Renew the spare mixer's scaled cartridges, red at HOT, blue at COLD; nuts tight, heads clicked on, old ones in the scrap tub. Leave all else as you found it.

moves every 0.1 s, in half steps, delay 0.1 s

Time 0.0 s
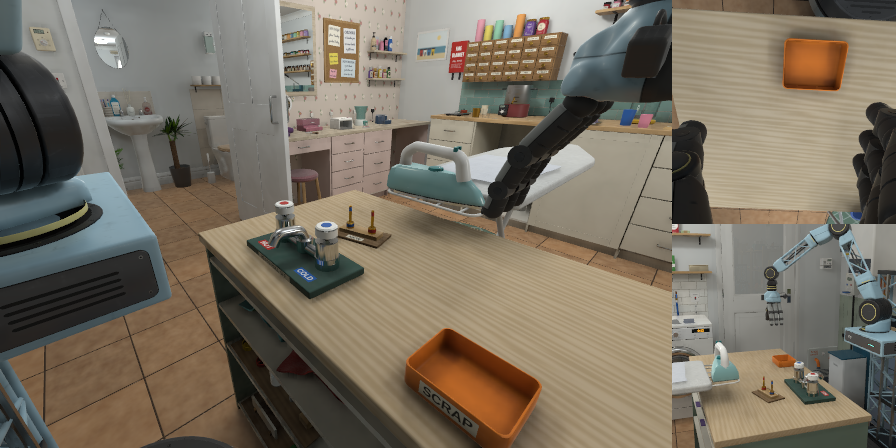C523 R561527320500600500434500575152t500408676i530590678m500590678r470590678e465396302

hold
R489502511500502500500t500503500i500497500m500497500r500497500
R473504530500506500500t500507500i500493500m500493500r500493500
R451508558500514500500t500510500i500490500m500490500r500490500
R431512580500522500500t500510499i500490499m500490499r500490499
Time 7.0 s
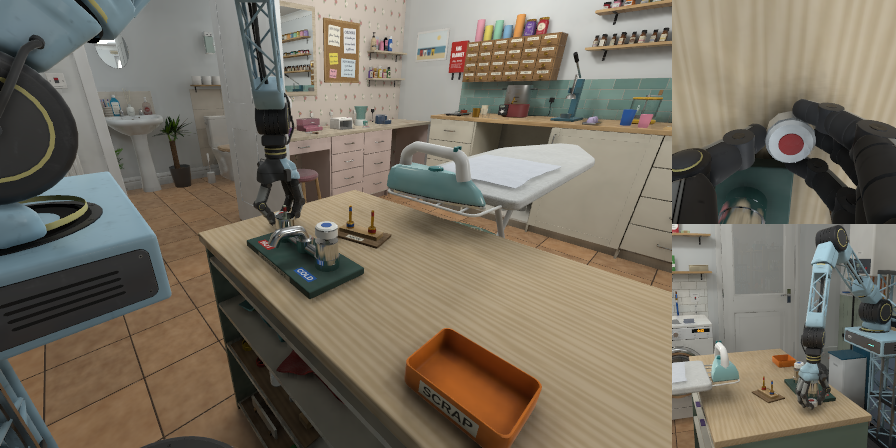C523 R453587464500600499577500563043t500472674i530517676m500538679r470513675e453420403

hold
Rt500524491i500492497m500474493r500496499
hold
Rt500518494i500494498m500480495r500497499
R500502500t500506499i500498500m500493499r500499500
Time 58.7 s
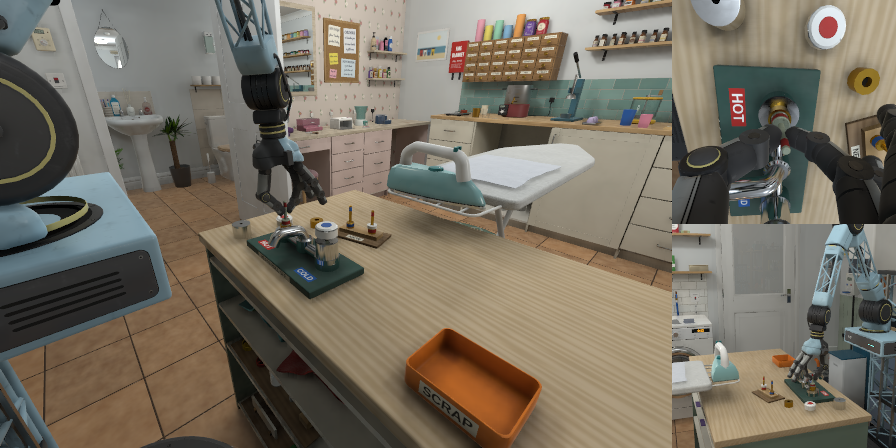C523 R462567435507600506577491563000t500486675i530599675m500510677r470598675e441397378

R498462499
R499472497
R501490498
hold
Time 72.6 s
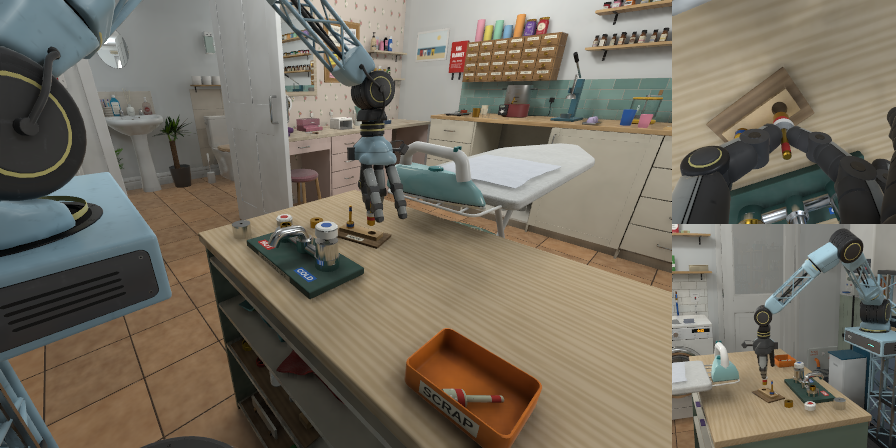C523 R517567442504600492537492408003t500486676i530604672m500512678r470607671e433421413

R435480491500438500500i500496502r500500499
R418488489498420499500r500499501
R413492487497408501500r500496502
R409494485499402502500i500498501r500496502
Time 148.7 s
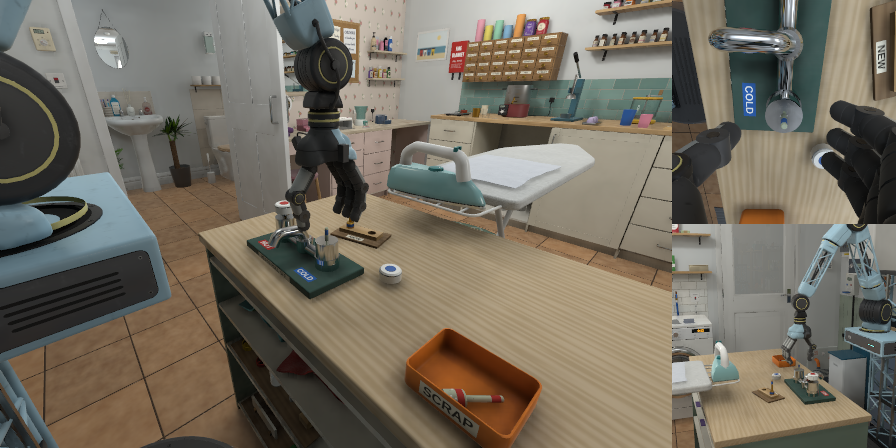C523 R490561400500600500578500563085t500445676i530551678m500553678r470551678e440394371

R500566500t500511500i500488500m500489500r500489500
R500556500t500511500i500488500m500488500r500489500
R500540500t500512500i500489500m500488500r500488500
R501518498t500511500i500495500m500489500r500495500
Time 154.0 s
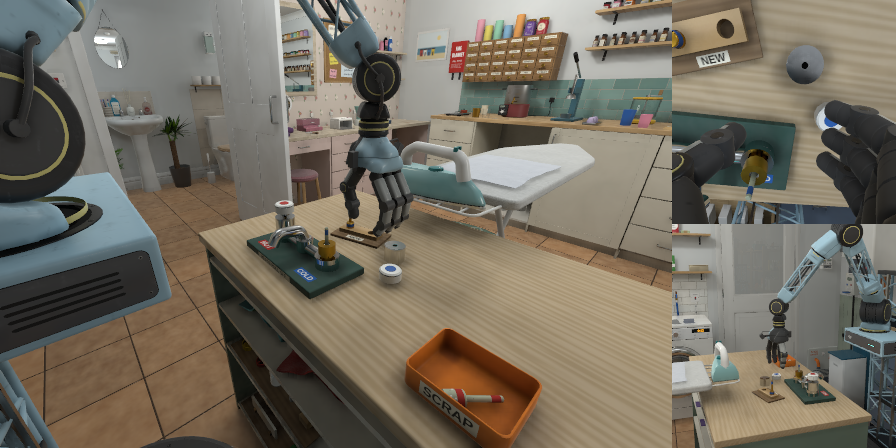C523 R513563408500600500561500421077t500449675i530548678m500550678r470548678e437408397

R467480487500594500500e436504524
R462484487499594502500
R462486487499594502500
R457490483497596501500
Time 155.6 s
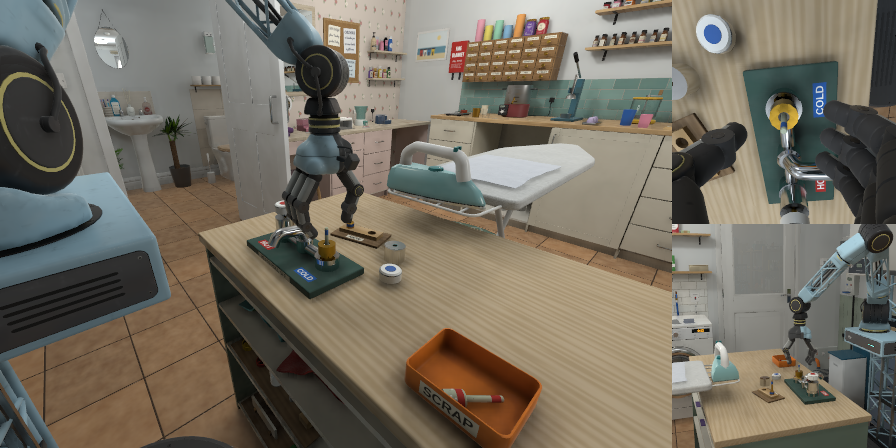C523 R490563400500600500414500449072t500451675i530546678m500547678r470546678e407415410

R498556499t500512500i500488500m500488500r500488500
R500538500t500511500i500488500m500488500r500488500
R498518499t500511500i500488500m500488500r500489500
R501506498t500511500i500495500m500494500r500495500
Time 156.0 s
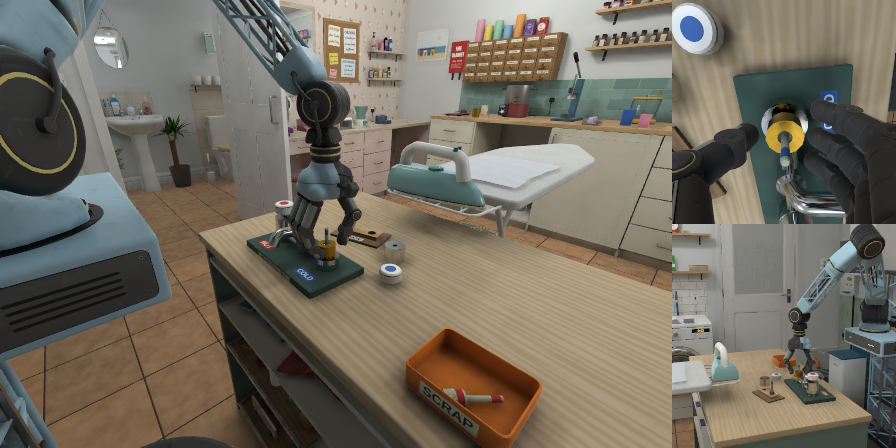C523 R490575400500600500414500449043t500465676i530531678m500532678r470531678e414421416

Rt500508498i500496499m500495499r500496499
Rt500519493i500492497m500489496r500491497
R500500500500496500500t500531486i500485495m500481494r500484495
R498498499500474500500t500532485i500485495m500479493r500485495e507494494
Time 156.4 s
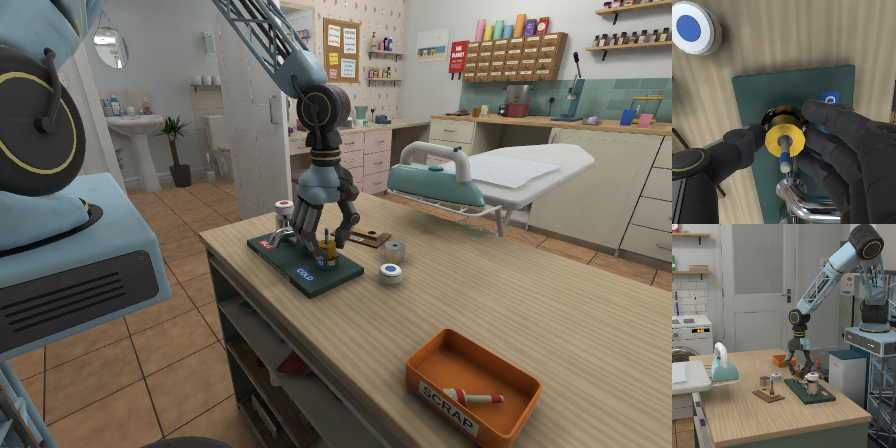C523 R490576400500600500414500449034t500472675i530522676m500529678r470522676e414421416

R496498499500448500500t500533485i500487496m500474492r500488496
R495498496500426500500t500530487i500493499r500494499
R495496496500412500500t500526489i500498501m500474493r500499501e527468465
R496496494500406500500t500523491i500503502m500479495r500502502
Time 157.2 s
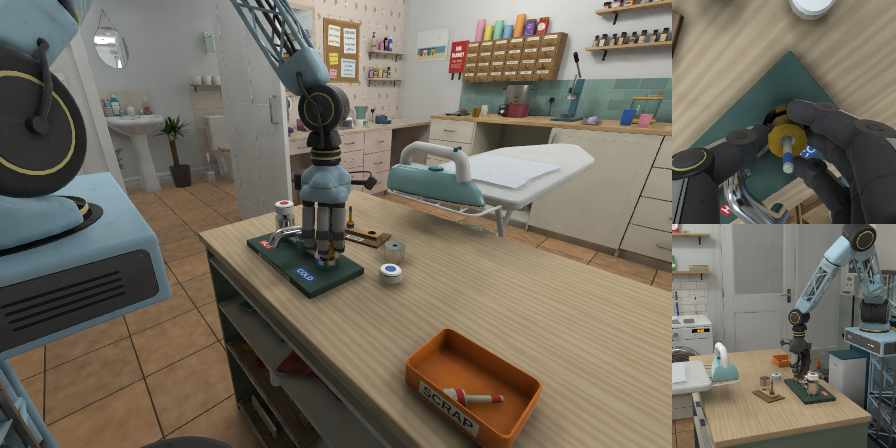C523 R490576401500600500507500400033t500474675i530513675m500530679r470513675e425411404

R500498494500402500500t500512496m500485496r500504501
R500498494500400500500t500512496
R500500496500398500500t500514495r500501500
R501500496500394500500t500516495i500499500m500485496r500499500e540480460
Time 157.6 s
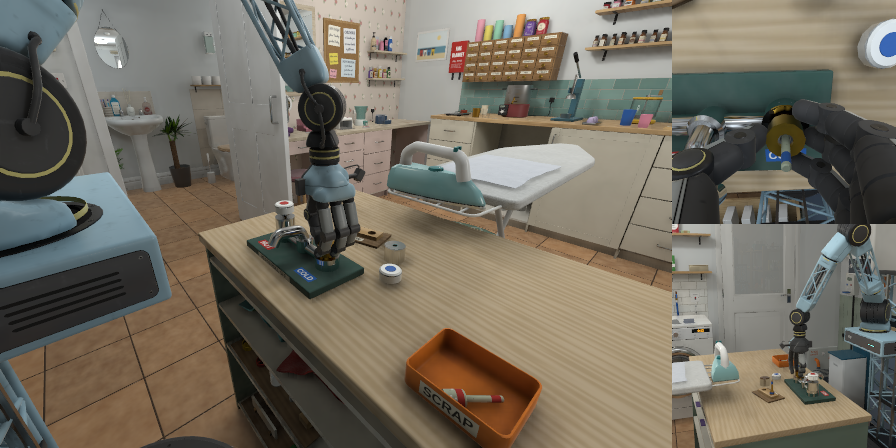C523 R490576401500600500571499430034t500472675i530517675m500529679r470517676e433406395

R501498496500392500500t500517494m500484496
R501498496499392502500t500518494i500498500r500498500
R503500497499390502500i500498500m500483495
R503500497502386501500t500516495i500499500
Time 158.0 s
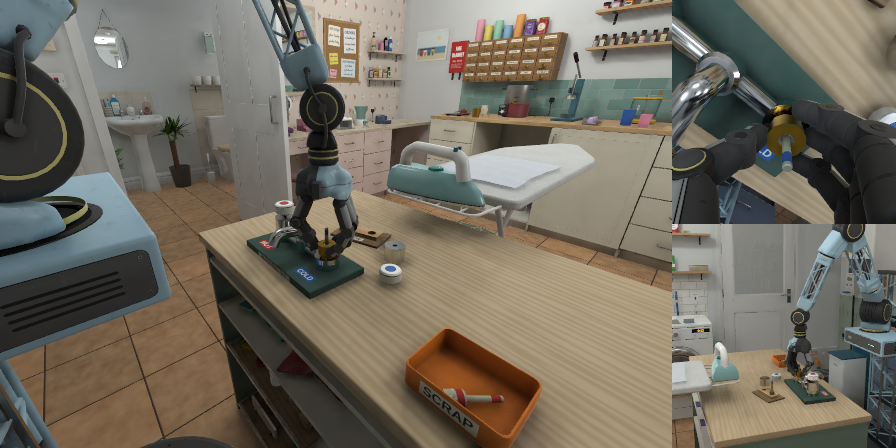C523 R489576400500600499600500500033t500473675i530516675m500530679r470516676e441402387

R505498498502384501500t500515495e540488460
R504498500500382500500t500514496i500501500m500484496r500501500
R504500500500382500500t500513496m500485496
R504500500500382500500t500512496i500502500r500502500
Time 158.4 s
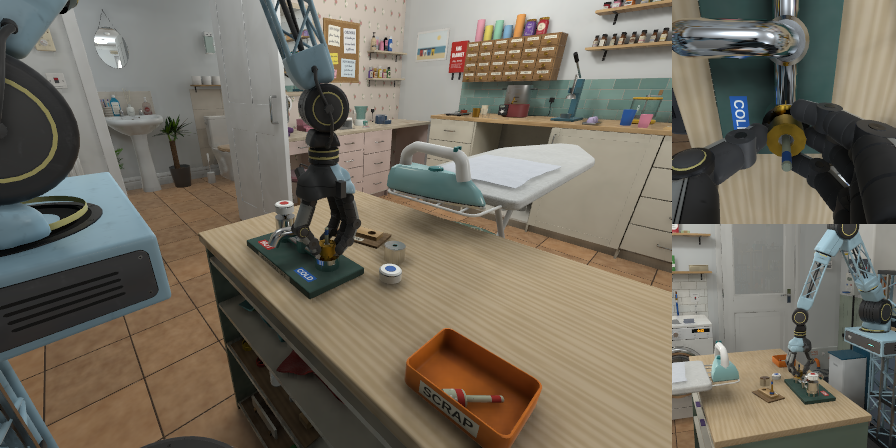C523 R489576400500600500574500567033t500473675i530515675m500530679r470515676e446401381

R504500501500384500500
R503498503500384500500i500502501
R503498503499382502500t500513496i500500501
R501500503500382500500t500515495i500499500m500484496r500499500
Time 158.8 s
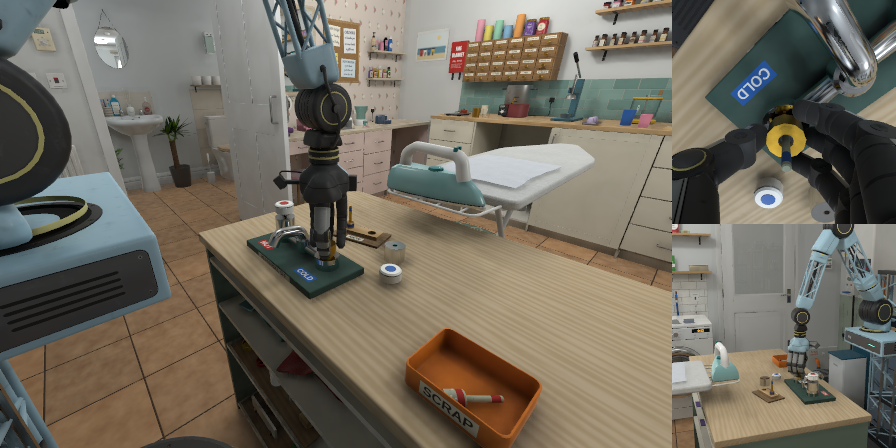C523 R490575400500600500499500600034t500472676i530517676m500530679r470517676e454400373

R501500503500382500500e530500469
R501498503500382500500
R499500502500382500500t500514495
R499500502500382500500
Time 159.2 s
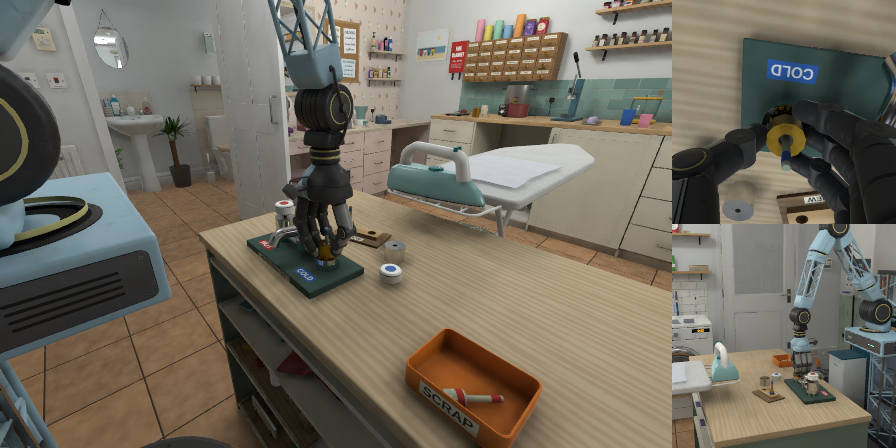C523 R490575400500600500417500556033t500473676i530516676m500529679r470516676e462400364

R497500503500382500500
R497500503500384500500e532504468
R497500501500384500500t500513496i500501500m500486496r500501500
R497500501500382500500
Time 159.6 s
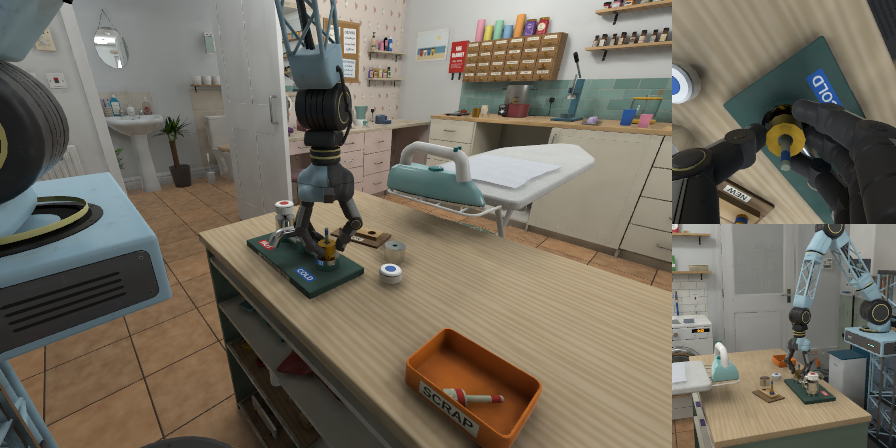C523 R490575400500600500401500485033t500472676i530516676m500529679r470516676e467400359

R497500501500386500500e534510464
R496500499500406500500
R496500499500430500500t500515495i500499500m500485496r500499500
R498500499499462502500
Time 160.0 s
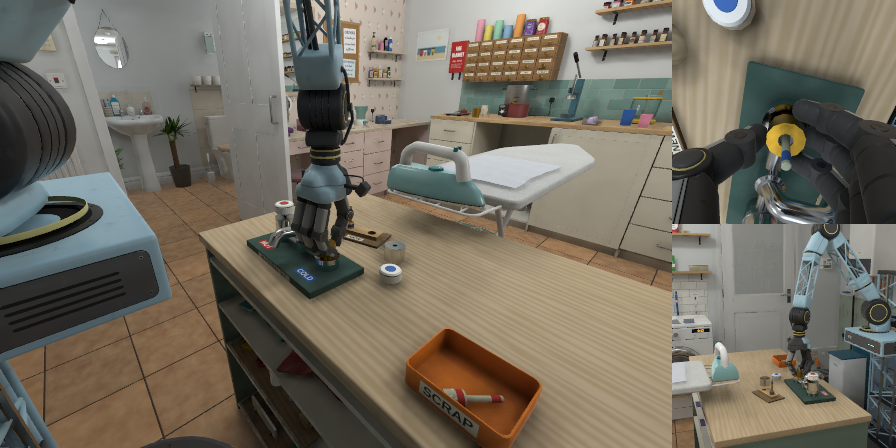C523 R490575400500600500440500420034t500472676i530517676m500529679r470517676e474402352

hold
R496500499500498500500
hold
hold
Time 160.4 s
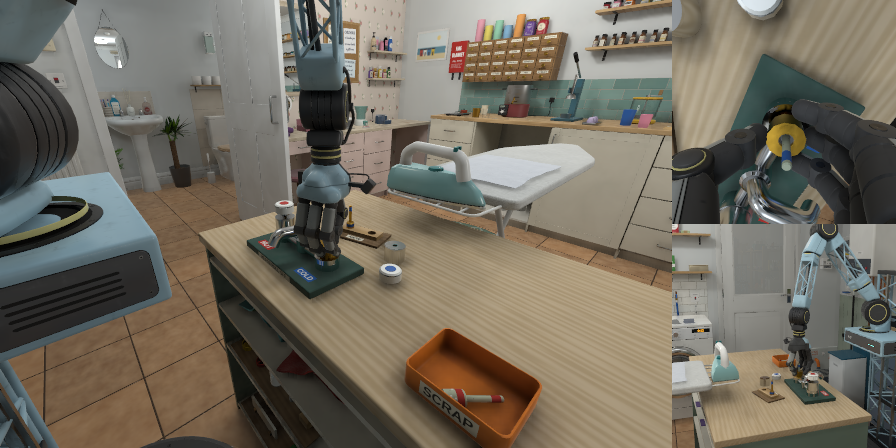C523 R490575400500600500454500411033t500473675i530516676m500529679r470516676e476403350

R499500497500494500500t500510497m500489497
R499500497500490500500t500503499m500497499
Rt500499500m500501500
R499500497500502500500i500501500r500501500e507502492
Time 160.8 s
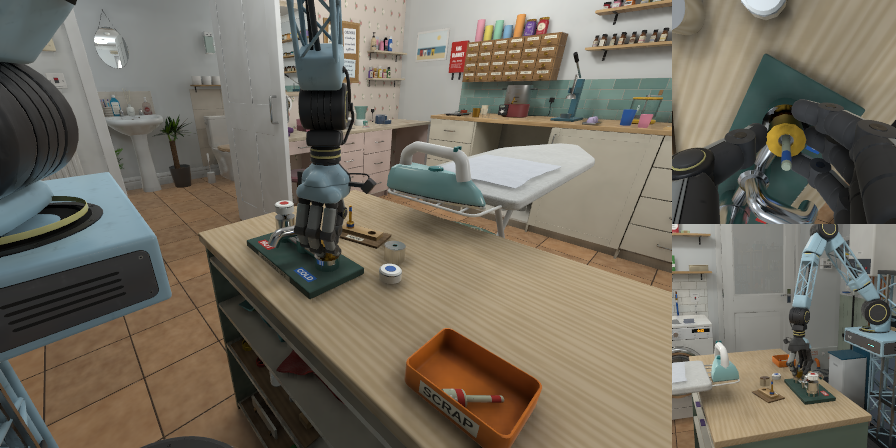C523 R490575400500600500458500409034t500472676i530516676m500530679r470516676e476403349

R498500499500526500500t500499500i500502500m500501500r500502500e503500497
R499500497500552500500
R498500499500580500500t500497500i500504500m500503500r500504500
R500500500500600500500t500493499i500511501m500506499r500511501
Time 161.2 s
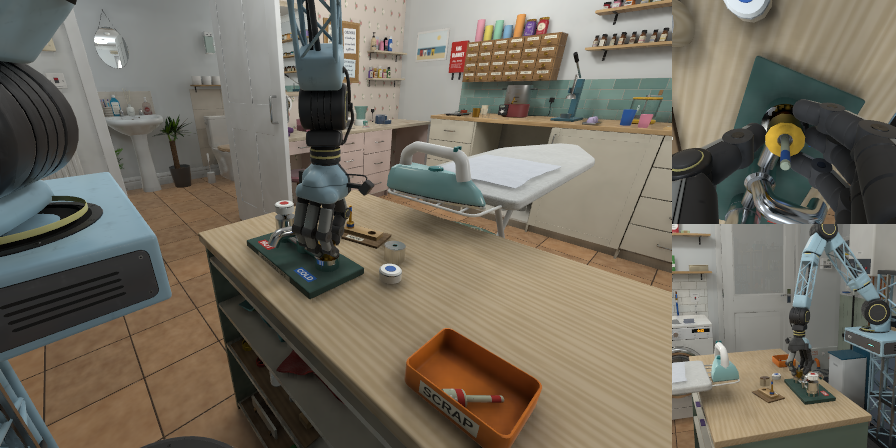C523 R490575400500600500436500423039t500469676i530518676m500531679r470518676e475402351

R501500498500610500500t500492500i500514502m500505500r500514502
R500500500500614500500t500495500i500512502m500501499r500512502
R500498500500614500500t500499500
R500498500500614500500
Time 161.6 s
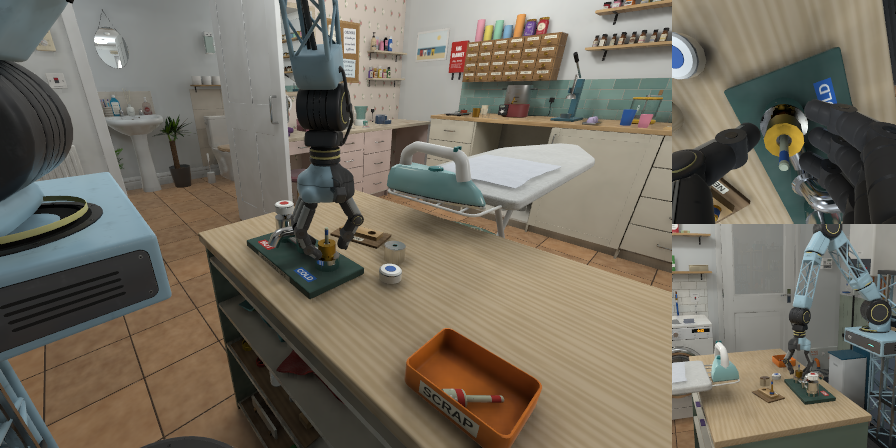C523 R490575400500600500401500483050t500463676i530530677m500536679r470530677e470401357

R501500498500616500500i500502500m500499500r500502500
R500500500500616500500e463496539
R500500500499614502500
R498500499499614502500
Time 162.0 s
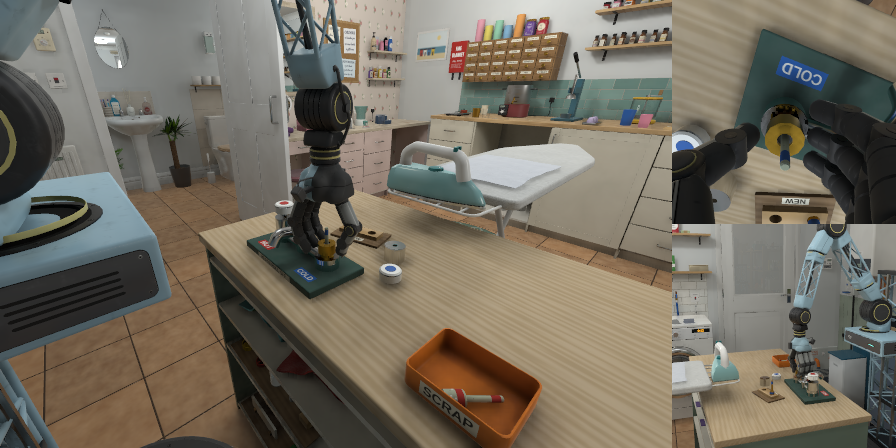C523 R490575400500600501430500571048t500463676i530534678m500534678r470534678e461399366

R501500498498614499500
R500500500498614499500
R499498502500614500500
R500500500500614500500
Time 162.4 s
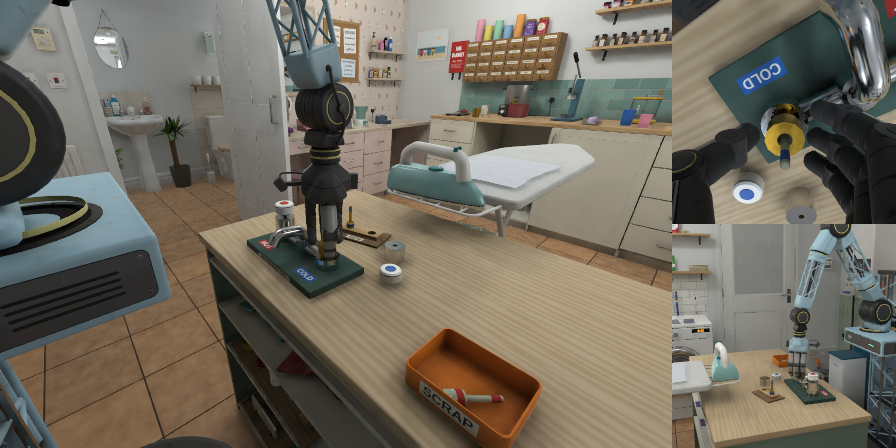C523 R490575400500600500507500600048t500463676i530534678m500534678r470534678e454400372

R498500499500614500500e461504538
R498500499500614500500
R500500500500614500500
R501500498498616499500
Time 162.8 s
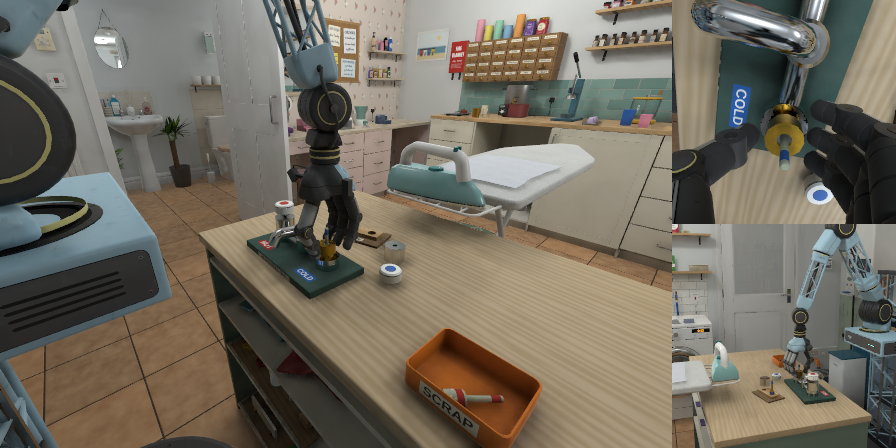C523 R490575400500600500573500569048t500463676i530534678m500534678r470534678e449400378

R500500500498616499500
R499500502500614500500
R500500500500612500500
R500502500500610500500
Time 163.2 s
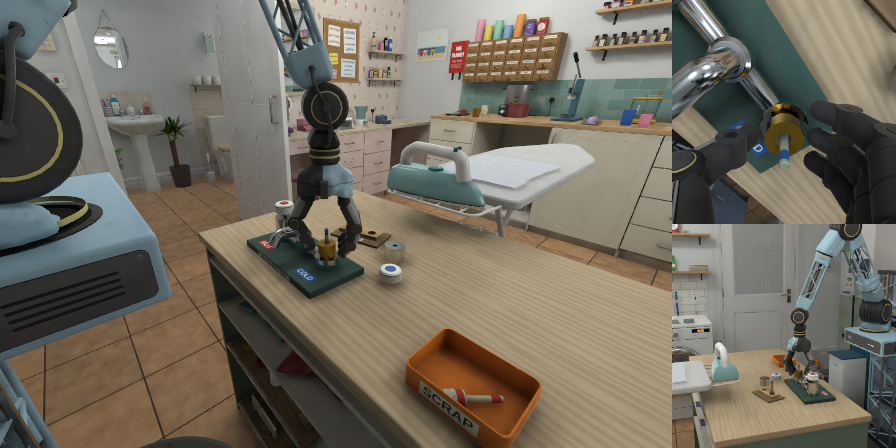C523 R490575400500600500598500480048t500463676i530534678m500534678r470534678e439403388

R500500500500608500500e457518543
R500500500500604500500
R500500500498602499500
R500500500498602499500
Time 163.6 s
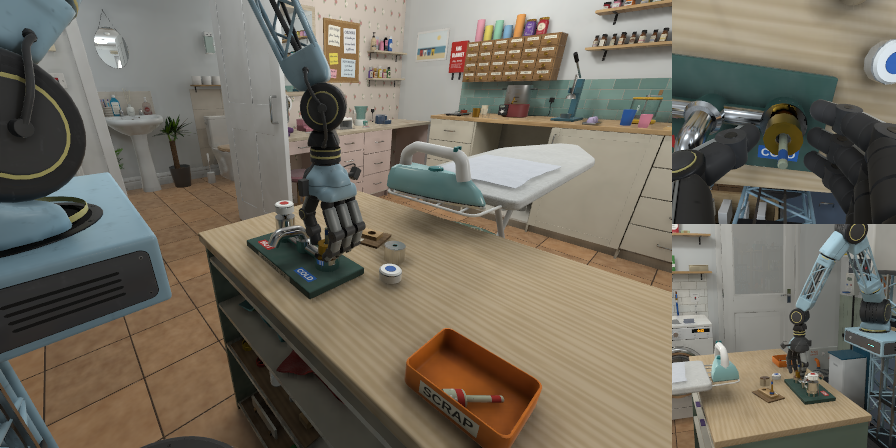C523 R490575400499600500562501422048t500463676i530534678m500534678r470534678e433406395

R500500500500600500500
R500500500500598500500
R501500498500596500500
R500502500498594499500e461530543
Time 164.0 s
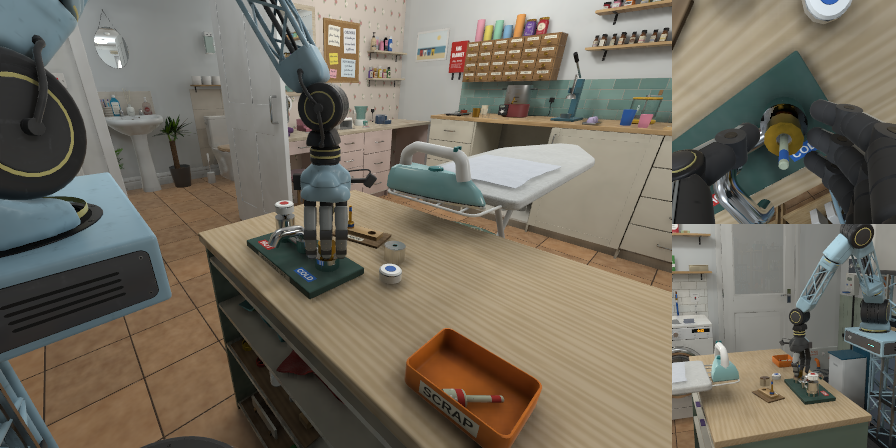C523 R490575400500600500484500401048t500463676i530534678m500534678r470534678e424412405

R502500501498592499500
R502500501500586500500
R501500498500576500500e472526527
R501500498500554500500
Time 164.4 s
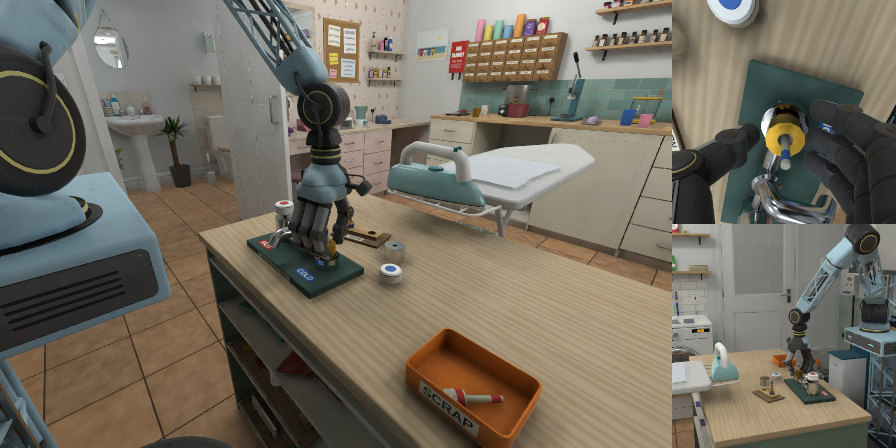C523 R490575400500600500427500431048t500463676i530534678m500534678r470534678e417418412

R499502502500526500500
R500500500
hold
hold
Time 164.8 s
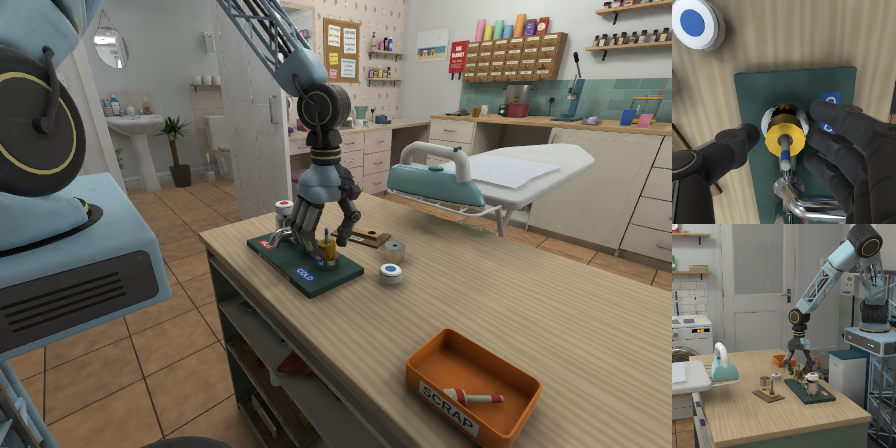C523 R490575400500600500416500446048t500463676i530534678m500534678r470534678e416419414

hold
R500500500500504500500t500501500i500499500m500498500r500499500
R499500502500508500500t500504500i500496500m500495500r500496500
R499500502500508500500t500508500i500492500m500492500r500492500
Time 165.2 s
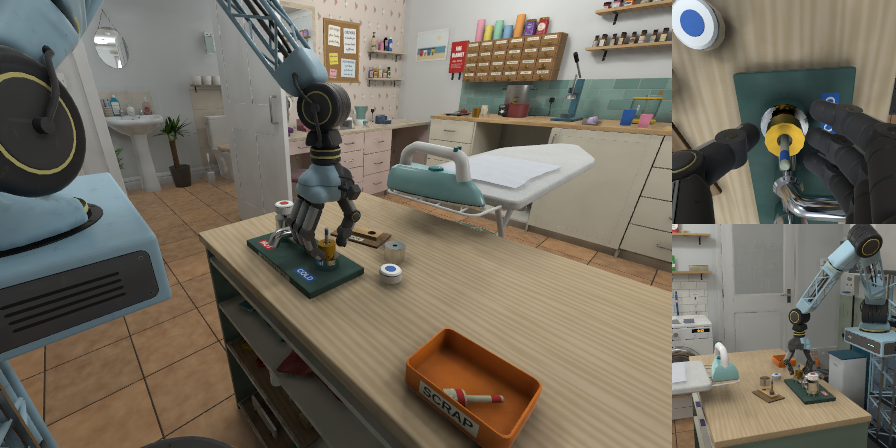C523 R490575400500600500415500447047t500463676i530534678m500534678r470534678e416419414

Rt500510500i500490500m500495500r500490500
Rt500504500i500496500m500500499r500496500
R501500498500494500500t500499500i500496500m500501499r500496500
R501500498500474500500t500513496i500495499m500491498r500495499
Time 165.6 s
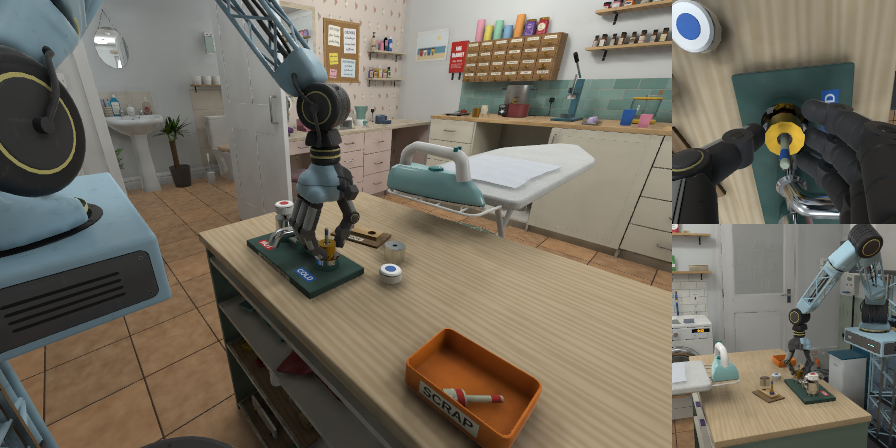C523 R490575401500600500414500449037t500470676i530525678m500531678r470525678e415419414

R500500500500448500500t500527490i500488496m500483496r500488496
R500500500500426500500t500537483i500483494m500478494r500483494e520478478
R498500499500414500500t500532485i500488495r500488495
R497498497500408500500t500529487i500494498m500476493r500494498
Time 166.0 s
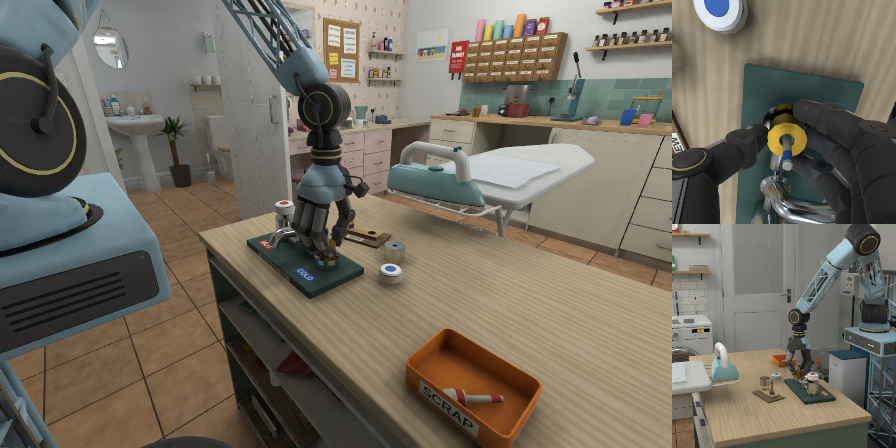C523 R491575401500600500435500424033t500474675i530514674m500531678r470514674e418417411

R496498494500404500500t500523491i500501501m500479495r500501501
R497498492501402498500t500519493i500504502m500481495r500504502
R499498493501400498500t500516494i500505502m500482496r500505502e538470459
R500498494502400501500t500513495i500505502m500484496r500505502
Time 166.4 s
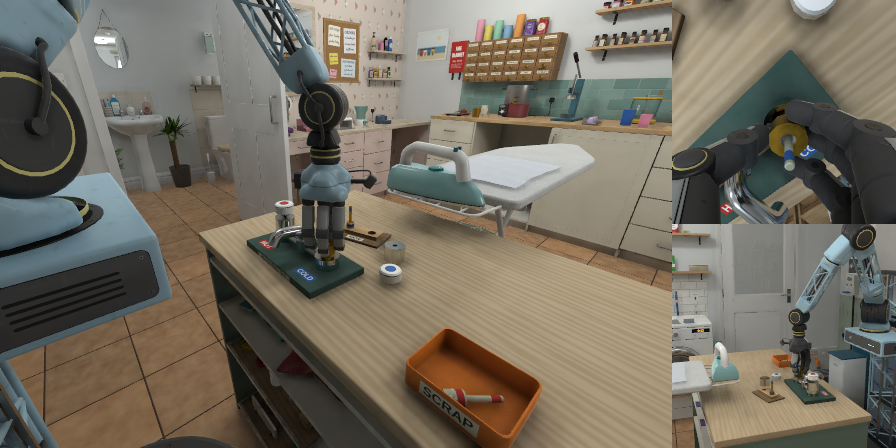C523 R490575401500600499499499400033t500475675i530510673m500531678r470510673e425411403

R500500494502398501500t500513496i500504502m500484496r500505502
R502500494500396500500t500512496i500503501
R502498494500392500500i500502501m500485497
R503500497500390500500
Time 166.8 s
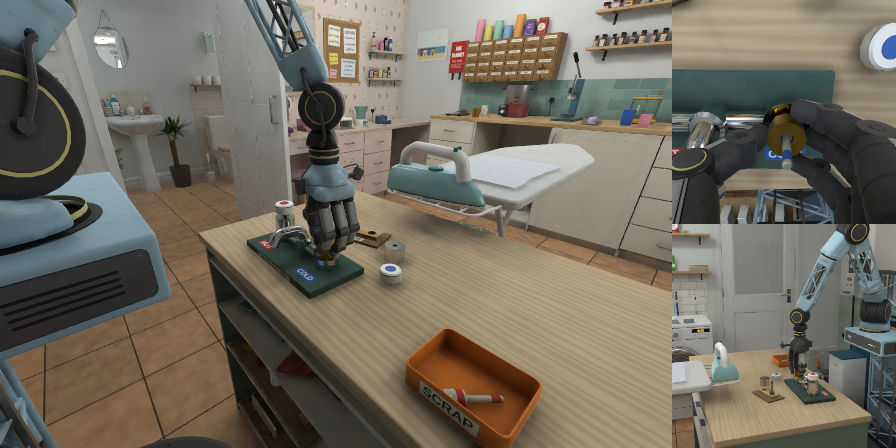C523 R490575401500600500574500432033t500473675i530516675m500530678r470516676e435404393

R503500497502390501500e540486460
R503500497500390500500
R503500497500388500500
R504500500500386500500
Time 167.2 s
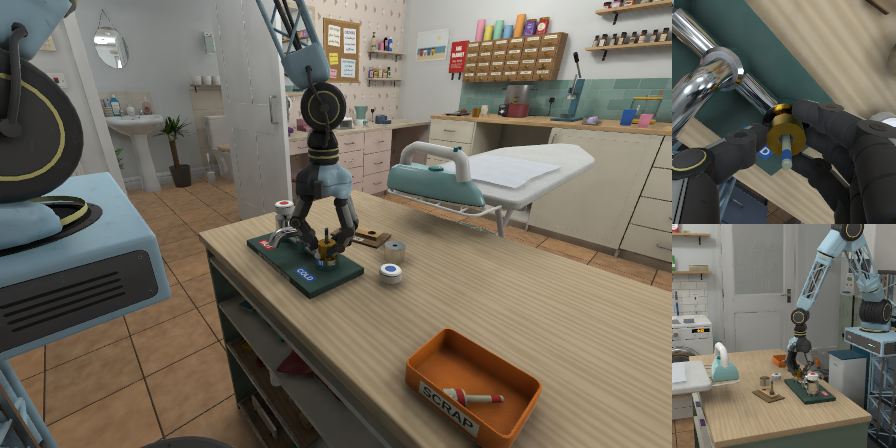C523 R489575400500600500600500496034t500473675i530516676m500530679r470516676e440402387

R504500500499384502500
R504500501499382502500
R504500501502382501500
R504500501502384501500
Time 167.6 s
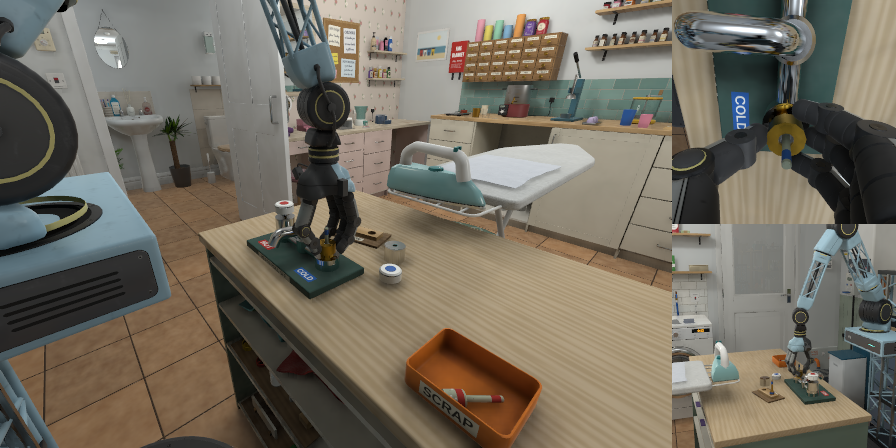C523 R490575400500600499561500579034t500473676i530516676m500530679r470517676e450400376

R504500501500384500500
R501500503500384500500
R501500503500382500500
R501500503500382500500e531502471
